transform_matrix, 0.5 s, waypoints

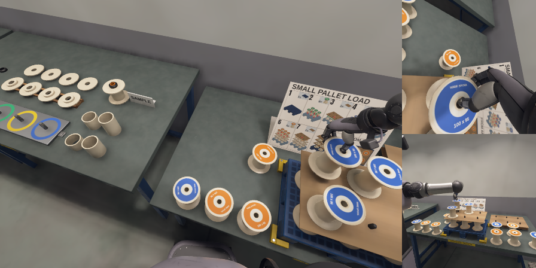R 426 -368 292, -25 -20 -95, 82 48 -31, 19, tips 13 20 104, 17 53 104, 3 49 105, -11 47 101. Base. Camera 121 2 757, 57 4 -82, 7 -100 0
matrix: -0.517 0.820 -0.246 0.426 0.855 0.479 -0.199 -0.368 -0.046 -0.313 -0.949 0.292; gripper: 0.019; thumb: 0.013 0.020 0.104; index: 0.017 0.053 0.104; middle: 0.003 0.049 0.105; ring: -0.011 0.047 0.101
base: 0.000 0.000 0.000

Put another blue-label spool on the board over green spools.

matrix: -0.517 0.817 -0.256 0.423 0.855 0.476 -0.207 -0.375 -0.047 -0.326 -0.944 0.284; gripper: 0.004; thumb: 0.013 0.031 0.101; index: 0.017 0.050 0.103; middle: 0.003 0.047 0.103
